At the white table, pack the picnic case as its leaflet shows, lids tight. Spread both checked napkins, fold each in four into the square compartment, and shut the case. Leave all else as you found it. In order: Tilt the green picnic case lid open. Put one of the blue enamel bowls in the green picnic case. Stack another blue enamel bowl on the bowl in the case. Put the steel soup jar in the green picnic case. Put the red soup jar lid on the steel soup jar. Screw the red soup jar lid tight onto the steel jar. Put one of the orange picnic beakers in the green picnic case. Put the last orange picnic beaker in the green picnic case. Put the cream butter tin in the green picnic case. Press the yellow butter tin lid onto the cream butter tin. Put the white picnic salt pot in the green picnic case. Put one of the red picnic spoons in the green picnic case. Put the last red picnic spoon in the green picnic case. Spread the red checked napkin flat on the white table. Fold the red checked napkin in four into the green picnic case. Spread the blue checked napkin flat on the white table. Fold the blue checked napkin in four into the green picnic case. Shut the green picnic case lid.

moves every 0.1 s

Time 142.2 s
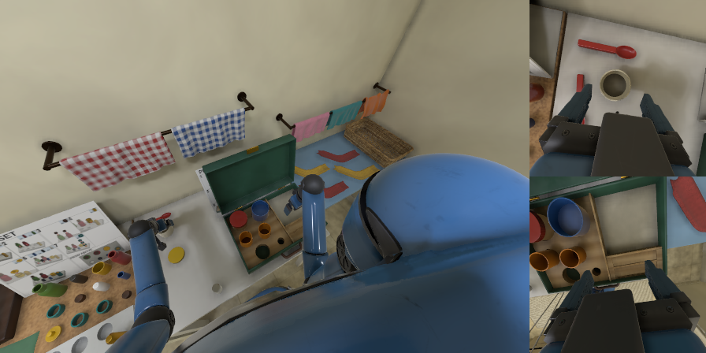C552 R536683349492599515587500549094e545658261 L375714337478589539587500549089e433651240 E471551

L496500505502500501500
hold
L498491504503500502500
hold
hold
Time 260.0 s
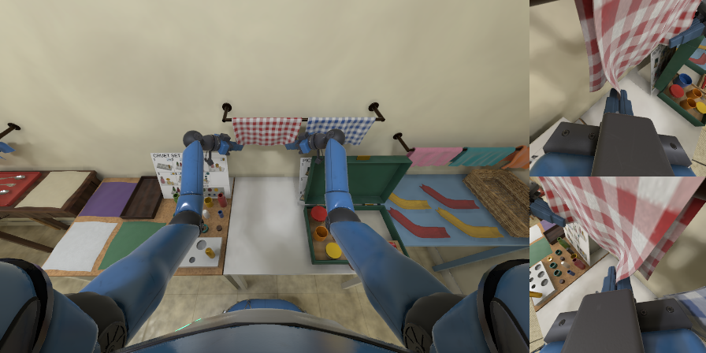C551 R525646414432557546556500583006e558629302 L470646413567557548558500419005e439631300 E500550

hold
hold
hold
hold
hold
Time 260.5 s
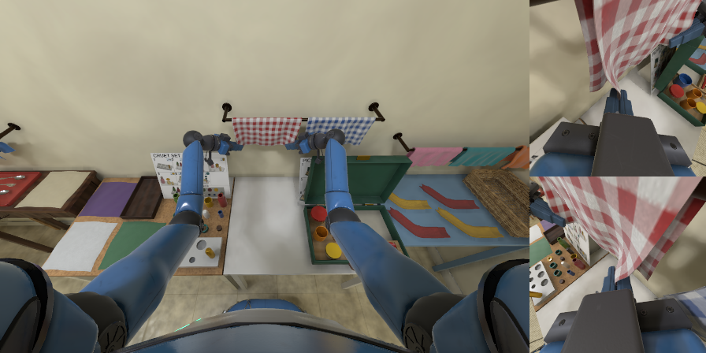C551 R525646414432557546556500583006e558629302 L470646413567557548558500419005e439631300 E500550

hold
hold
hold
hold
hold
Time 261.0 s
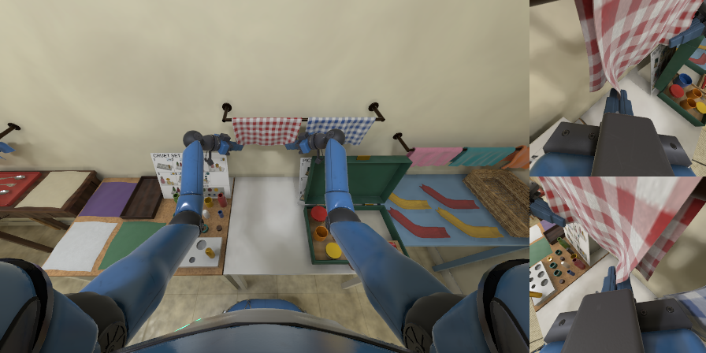C551 R525646414432557546556500583006e558629302 L470646413567557548558500419005e439631300 E500550

hold
hold
hold
hold
hold
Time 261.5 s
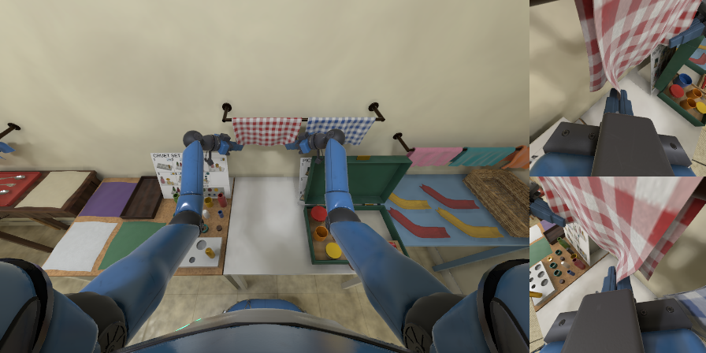C551 R525646414432557546556500583006e558629302 L470646413567557548558500419005e439631300 E500550

hold
hold
hold
hold
hold
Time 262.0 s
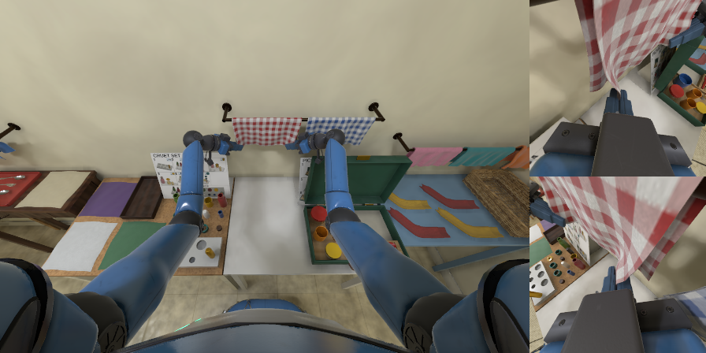C551 R525646414432557546556500583006e558629302 L470646413567557548558500419005e439631300 E500550

hold
hold
hold
hold
hold
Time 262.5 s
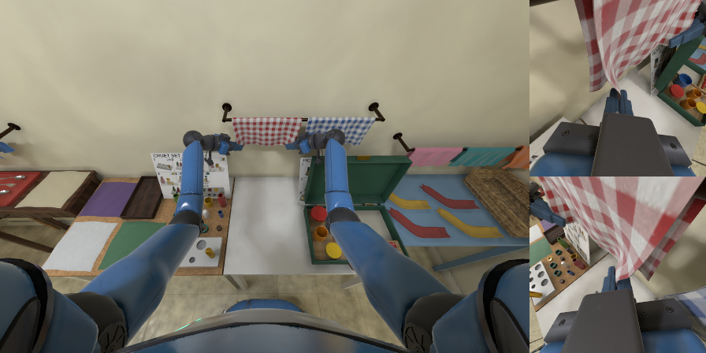C551 R525646414432557546556500583006e558629302 L470646413567557548558500419005e439631300 E500550

hold
hold
hold
hold
hold
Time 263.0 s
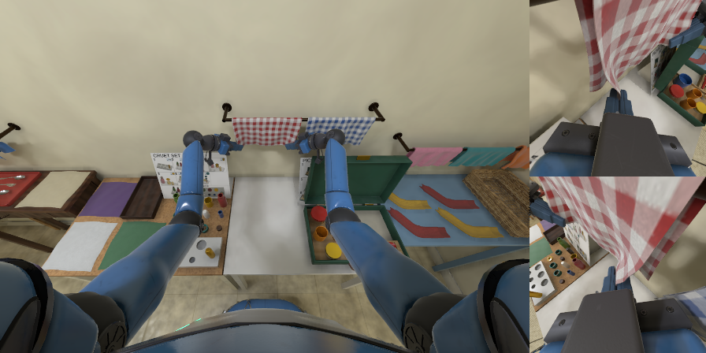C551 R525646414432557546556500583006e558629302 L470646413567557548558500419005e439631300 E500550

hold
hold
hold
hold
hold
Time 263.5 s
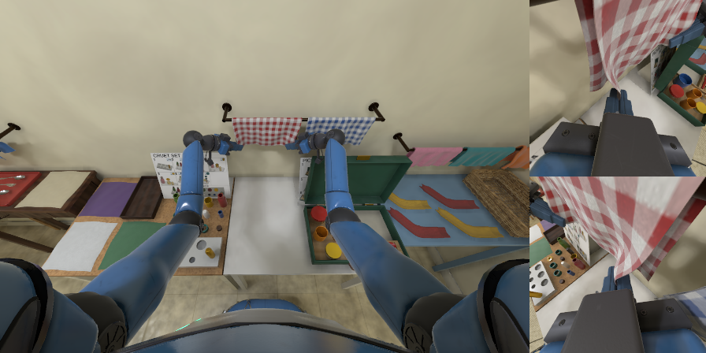C551 R525646414432557546556500583006e558629302 L470646413567557548558500419005e439631300 E500550

hold
hold
hold
hold
hold
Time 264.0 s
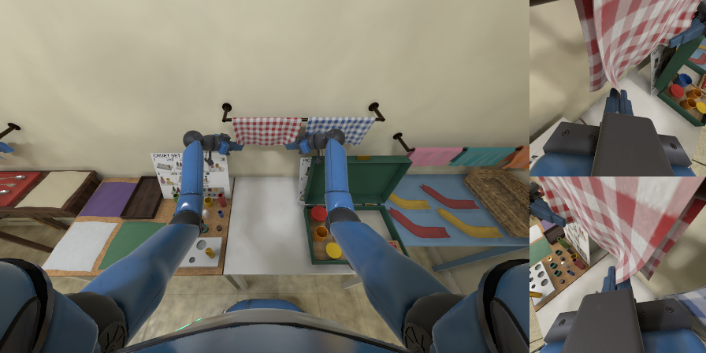C551 R525646414432557546556500583006e558629302 L470646413567557548558500419005e439631300 E500550

hold
hold
hold
hold
hold
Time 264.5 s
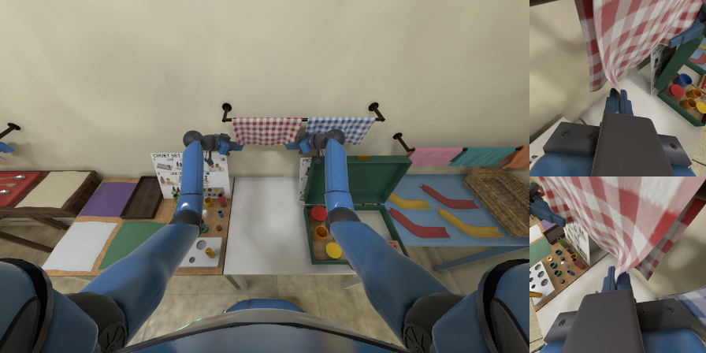C551 R525646414432557546556500583006e558629302 L470646413567557548558500419005e439631300 E500550

hold
hold
hold
hold
hold
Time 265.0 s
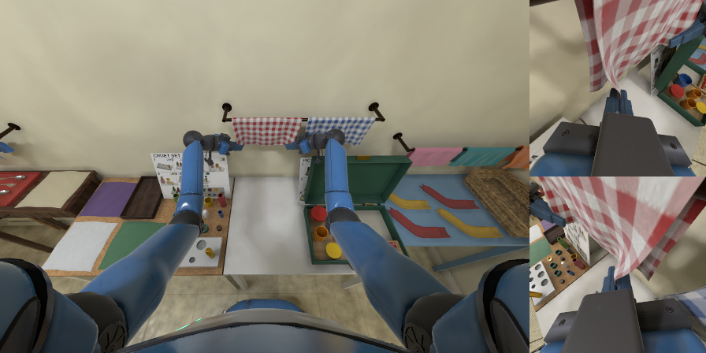C551 R525646414432557546556500583006e558629302 L470646413567557548558500419005e439631300 E500550

hold
hold
hold
hold
hold
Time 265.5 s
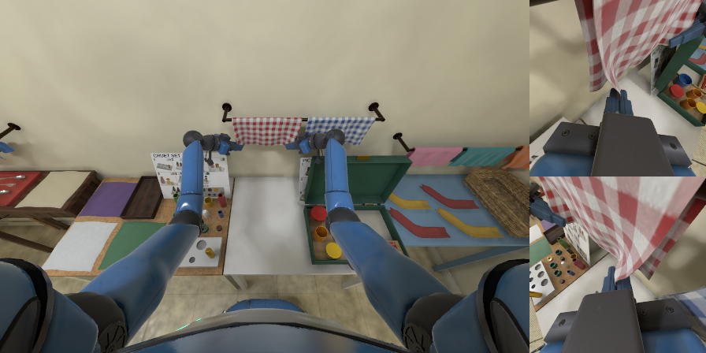C551 R525646414432557546556500583006e558629302 L470646413567557548558500419005e439631300 E500550

hold
R501472498507500499500 L499476498
R502473495 L498477495505500501500
R503475490505500500500 L497478489504500501500
R505477484504501500500 L496478484504499500500
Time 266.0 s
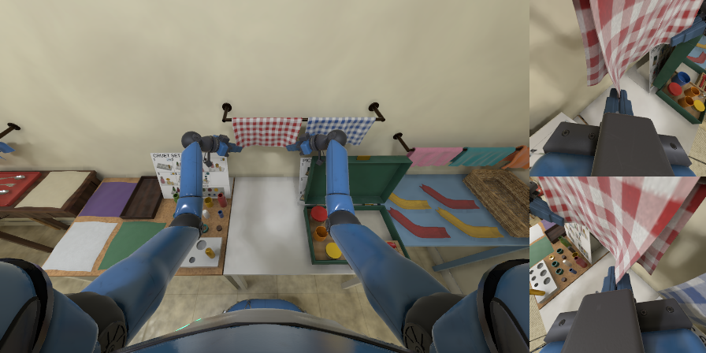C551 R526646412432558545557502582006e559631300 L469646410566558547558499419005e438633298 E500550

R505479480503501499500 L495480480502499500500
R504481477502501499500 L495482477501499501500
R503485475501501499500 L496486476500499501500
R501489475499502500500 L498490476499498500500
R500491476498502500500 L498492475498498500500
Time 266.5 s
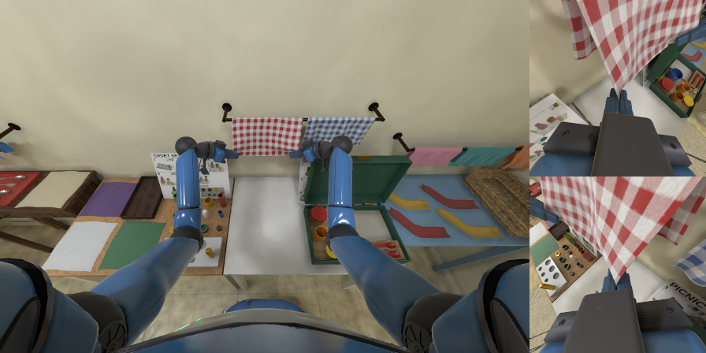C551 R528645398435562544560507580006e559638292 L467645397564562545561493421005e438639291 E500550

R500493475498502499500 L499495475497498501500
R501495474497502499500 L499496475496498501500
R500497474496501500500 L500497475496499500500
R500498475496501500500 L499499475496498500500
R501499475495502499500 L499500475496498501500
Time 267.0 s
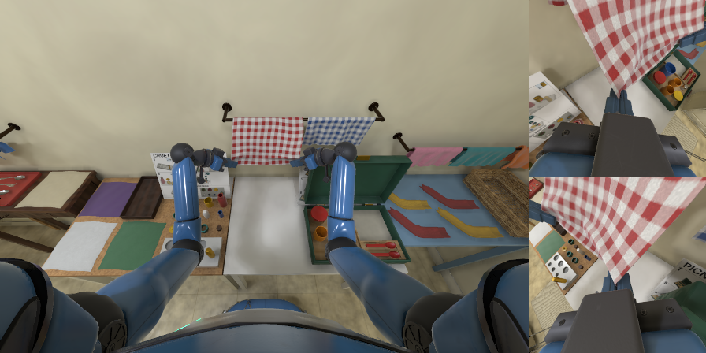C551 R529645385437566540563513577006e558644285 L466645384562567542565487425005e439644283 E500550

R501499475495502499500 L499500475495498501500
R500500475495502499500 L500501475495498500500
R500503474495502500500 L500503475495498500500
R499505474495502500500 L499505475494498500500
R499506475495503499500 L499506475494498501500
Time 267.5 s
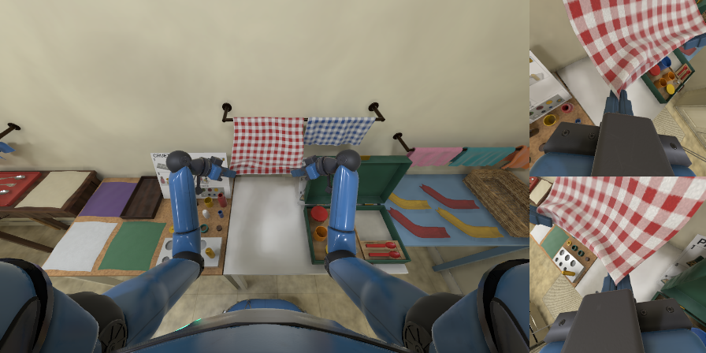C551 R529647371440571537567519572006e557648277 L466647370559571538568481429005e440648276 E500550

R499508476494502499500 L500507476495498501500
R500509476494502500500 L500509476495498500500
R500510476495502500500 L499510477495498500500
R499510478495502499500 L499510478495498501500
R499509480496502499500 L500510480495499501500
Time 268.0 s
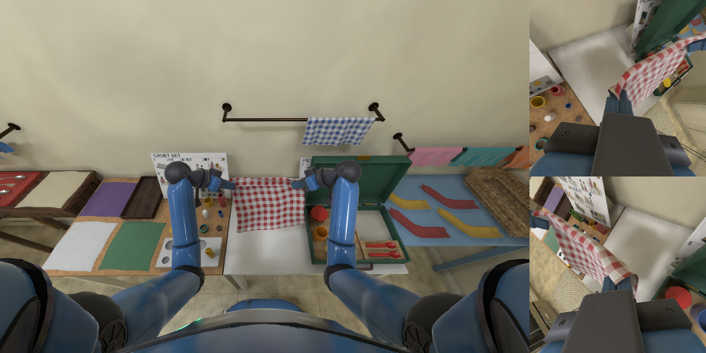C551 R528651360442575532570525567006e556652269 L466651359557575533571476434005e441652268 E500550

R499508483497501500500 L500508484497499500500
R499507487497501500500 L500506487498499500500
R500505491 L499505491498499500500
R500503494 L500503494
hold
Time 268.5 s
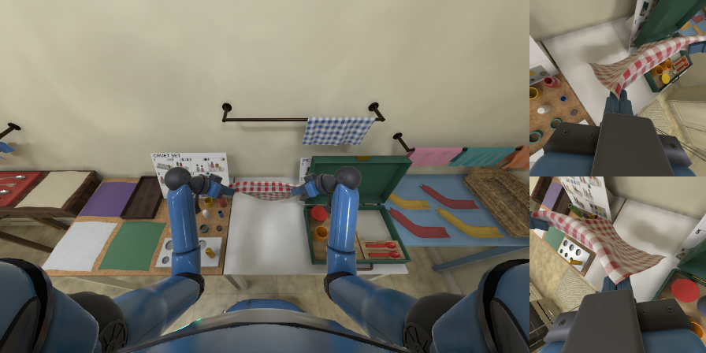C551 R528654354443577530571527565006e555654264 L466654354556577531572473436005e441654263 E500550

L500501498
hold
hold
hold
hold
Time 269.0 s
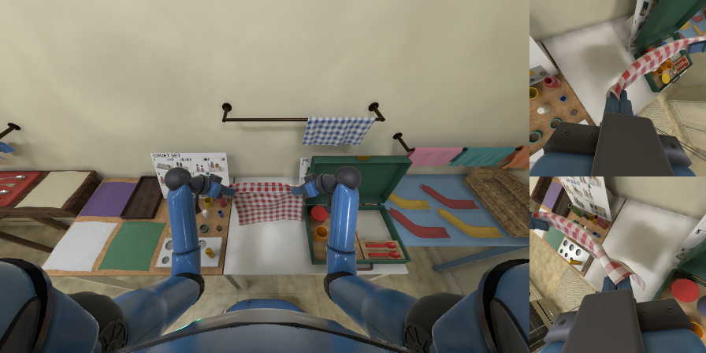C551 R528654354443577530571527565006e555654264 L466654354556577531572473436005e441654263 E500550

hold
hold
hold
L499501498
hold
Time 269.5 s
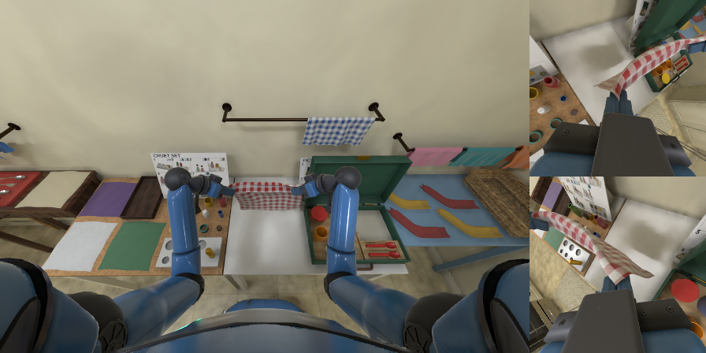C551 R528654355443577530571527565006e555654264 L466654354556577531572473436005e441654263 E500550

hold
hold
hold
hold
hold
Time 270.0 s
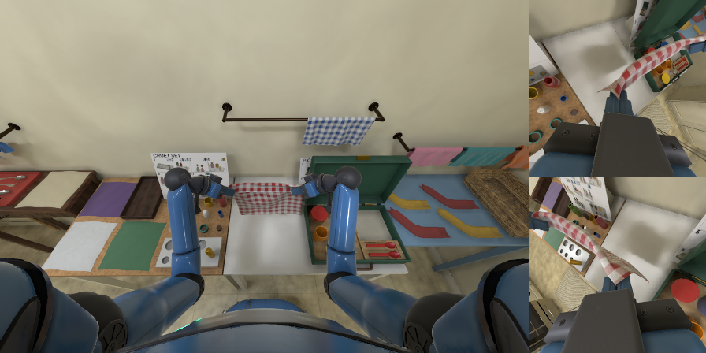C551 R528654355443577530571527565006e555654264 L466654354556577531572473436005e441654263 E500550

hold
hold
hold
hold
hold
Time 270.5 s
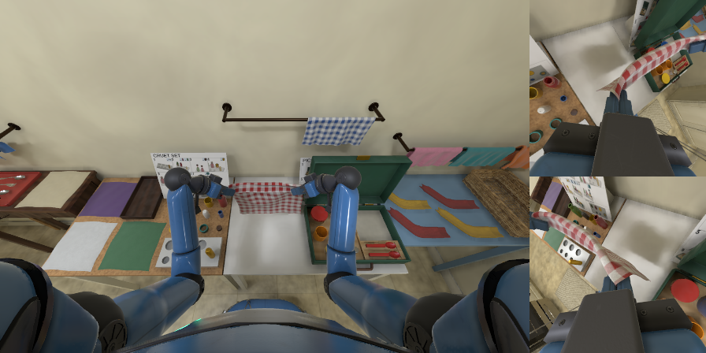C551 R528654355443577530571527565006e555654264 L466654354556577531572473436005e441654263 E500550

hold
hold
hold
hold
hold
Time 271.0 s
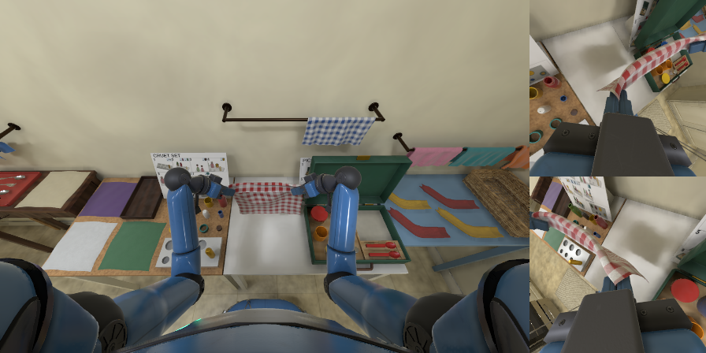C551 R528654355443577530571527565006e555654264 L466654354556577531572473436005e441654263 E500550

hold
hold
hold
hold
hold
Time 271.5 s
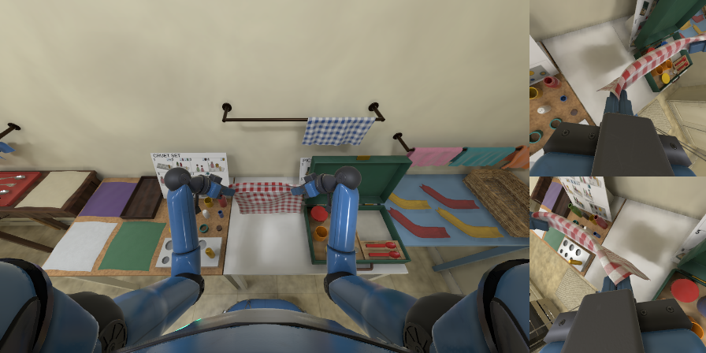C551 R528654355443577530571527565006e555654264 L466654354556577531572473436005e441654263 E500550

hold
hold
hold
hold
hold
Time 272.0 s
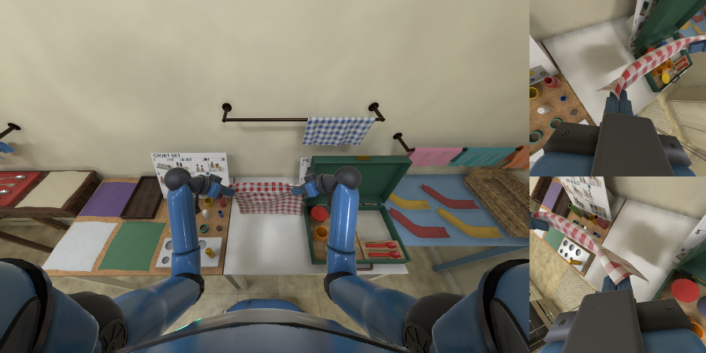C551 R528654355443577530571527565006e555654264 L466654354556577531572473436005e441654263 E500550

hold
hold
hold
hold
hold
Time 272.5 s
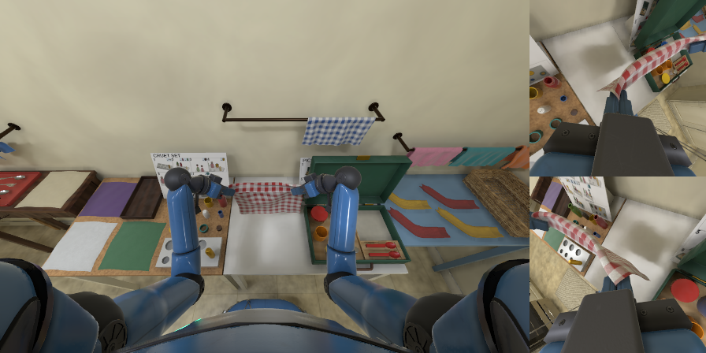C551 R528654355443577530571527565006e555654264 L466654354556577531572473436005e441654263 E500550

hold
hold
hold
R500501498499500500500
hold
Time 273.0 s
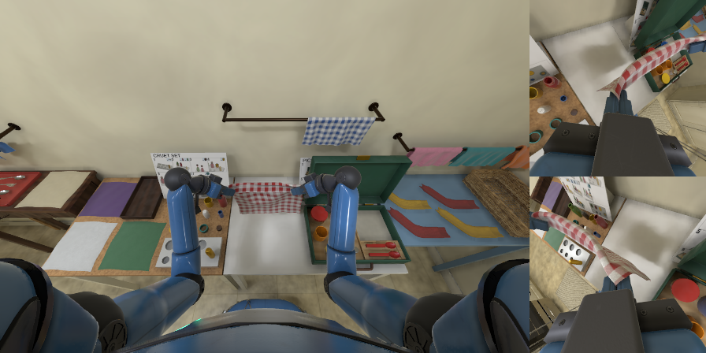C551 R528654355443577530571527565006e555653264 L466654354556577531572473436005e441654263 E500550

hold
hold
hold
hold
hold
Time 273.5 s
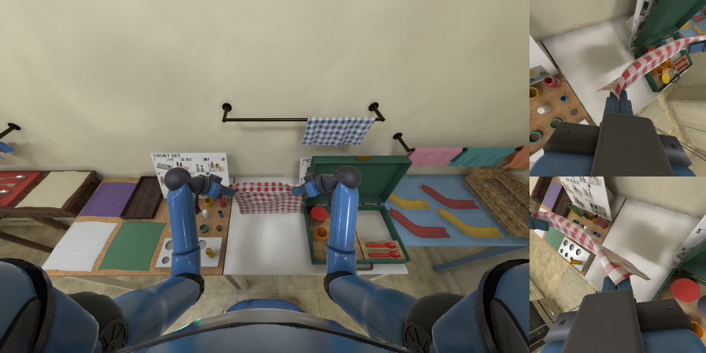C551 R528654354443577529571527565006e555653264 L466654354556577531572473436005e441654263 E500550

hold
hold
hold
hold
hold
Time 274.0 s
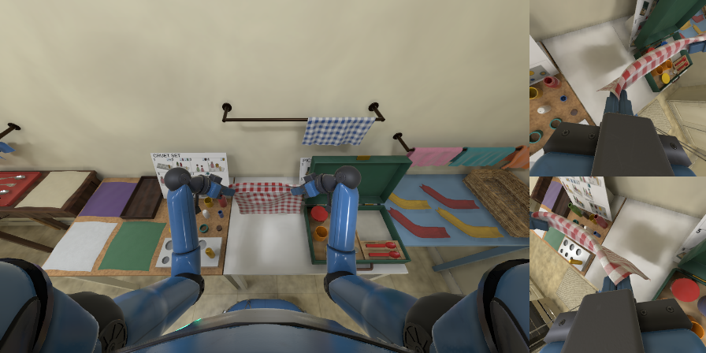C551 R528654354443577529571527565006e555653264 L466654354556577531572473436005e441654263 E500550

hold
hold
hold
hold
hold
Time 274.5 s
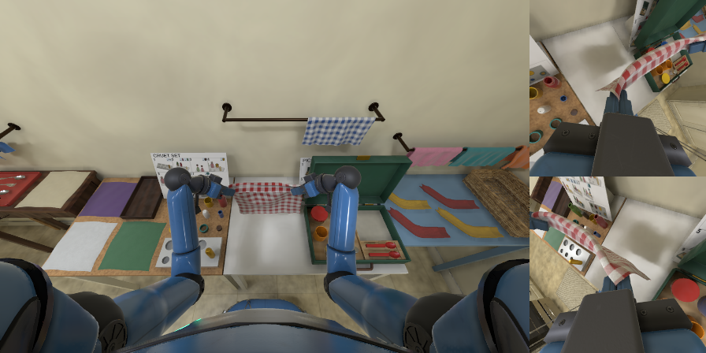C551 R528654354443577529571527565006e555653264 L466654354556577531572473436005e441654263 E500550

hold
hold
hold
hold
hold
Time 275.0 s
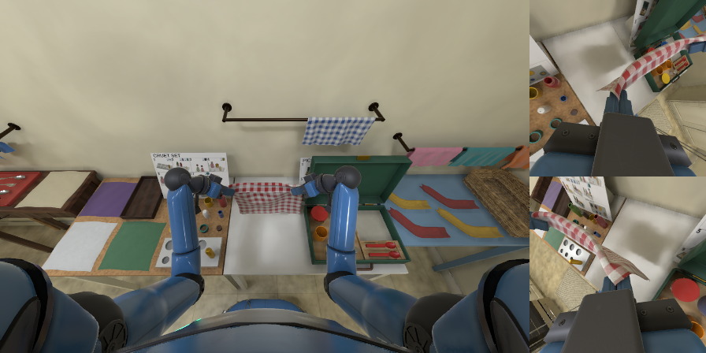C551 R528654354443577529571527565006e555653264 L466654354556577531572473436005e441654263 E500550

hold
hold
hold
hold
hold
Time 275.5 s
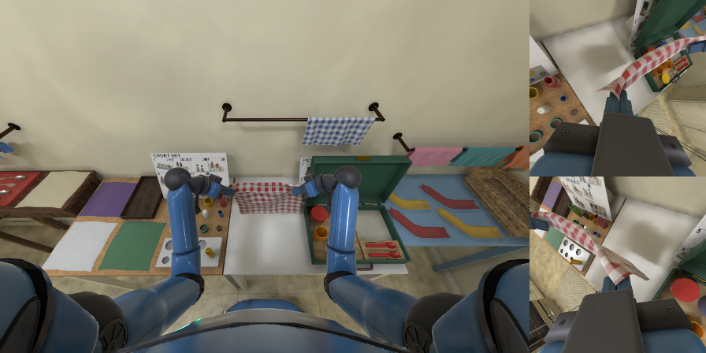C551 R528654354443577529571527565006e555653264 L466654354556577531572473436005e441654263 E500550

hold
hold
hold
hold
hold
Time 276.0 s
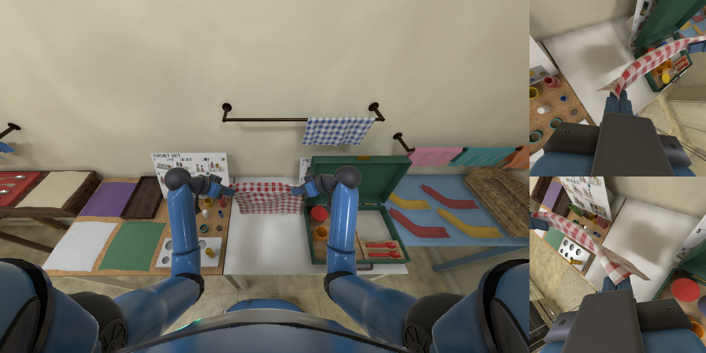C551 R528654354443577529571527565006e555653264 L466654354556577531572473436005e441654263 E500550

hold
hold
hold
hold
hold
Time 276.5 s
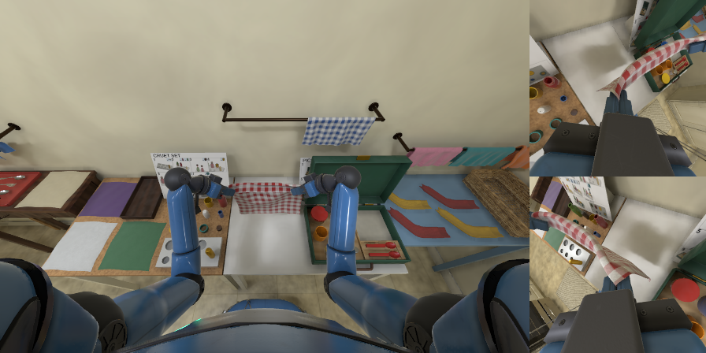C551 R528654354443577529571527565006e555653264 L466654354556577531572473436005e441654263 E500550

hold
hold
hold
hold
hold
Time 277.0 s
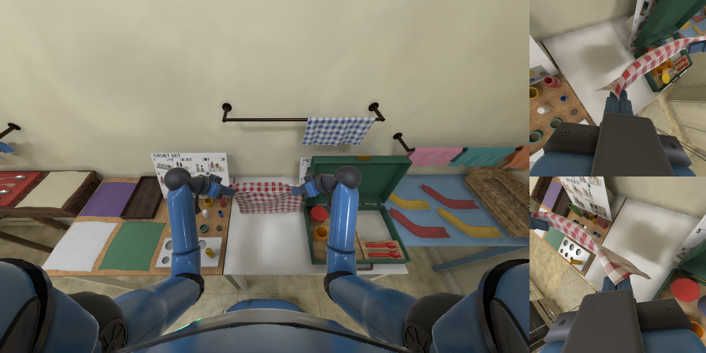C551 R528654354443577529571527565006e555653264 L466654354556577531572473436005e441654263 E500550

hold
hold
hold
hold
hold
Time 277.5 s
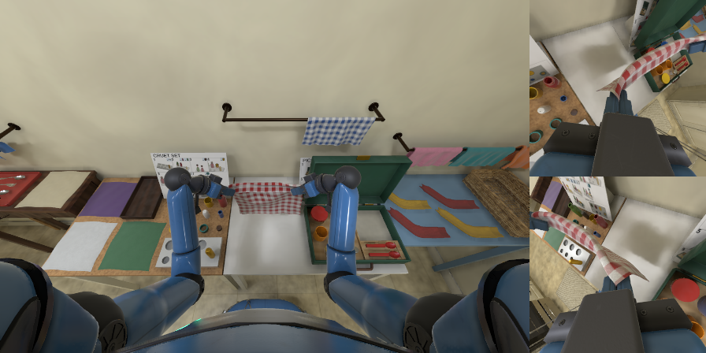C551 R528654354443577529571527565006e555653264 L466654354556577531572473436005e441654263 E500550

hold
hold
hold
hold
hold
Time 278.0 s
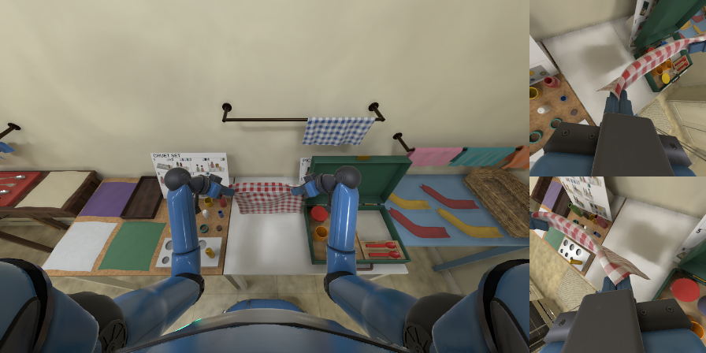C551 R528654354443577529571527565006e555653264 L466654354556577531572473436005e441654263 E500550

hold
hold
hold
hold
hold
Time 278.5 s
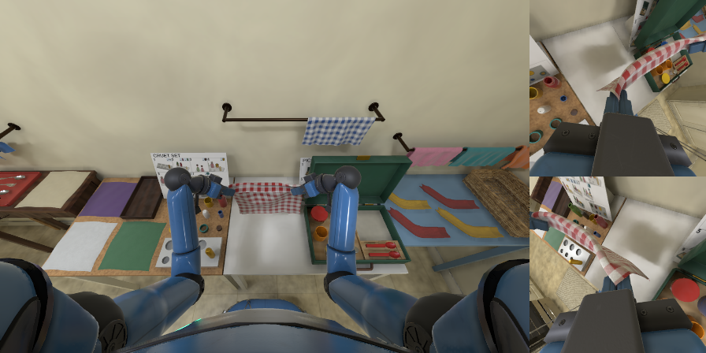C551 R528654354443577529571527565006e555653264 L466654354556577531572473436005e441654263 E500550

hold
hold
hold
hold
hold
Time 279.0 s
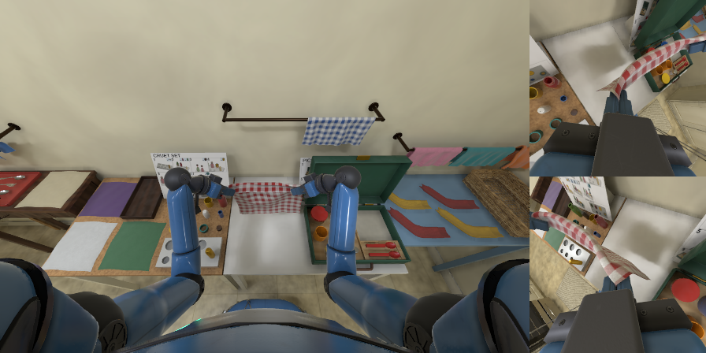C551 R528654354443577529571527565006e555653264 L466654354556577531572473436005e441654263 E500550

hold
hold
hold
hold
hold
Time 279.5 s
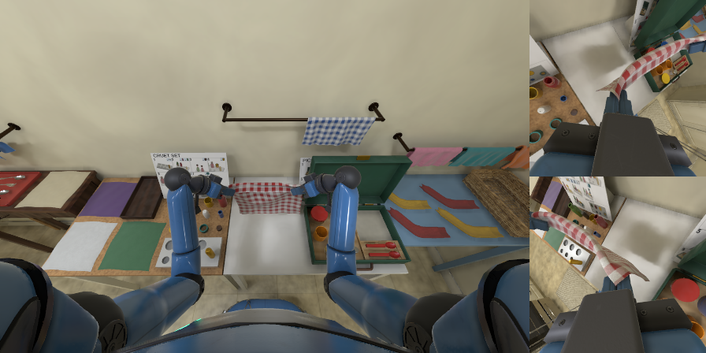C551 R528654354443577529571527565006e555653264 L466654354556577531572473436005e441654263 E500550

hold
hold
hold
hold
hold
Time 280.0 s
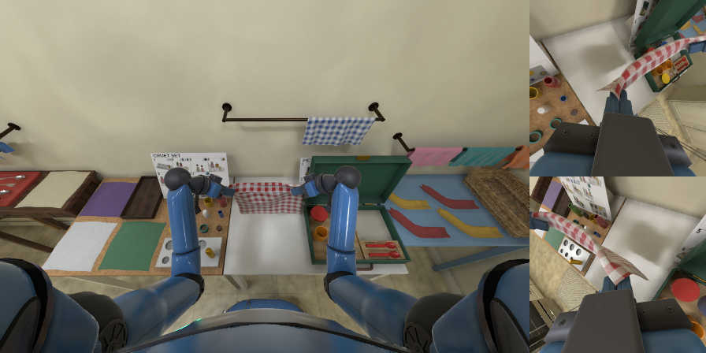C551 R528654354443577529571527565006e555653264 L466654354556577531572473436005e441654263 E500550

hold
hold
hold
hold
hold
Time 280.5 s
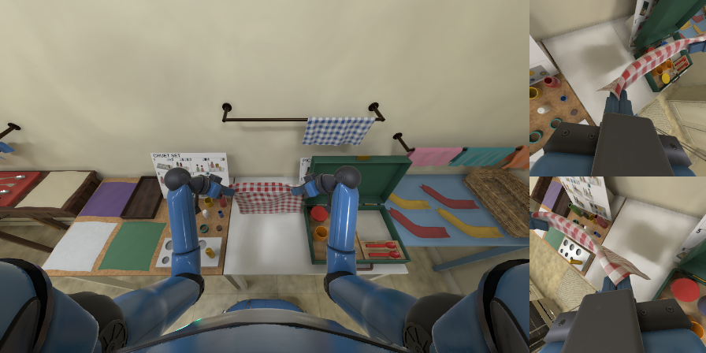C551 R528654354443577529571527565006e555653264 L466654354556577531572473436005e441654263 E500550

hold
hold
hold
hold
hold
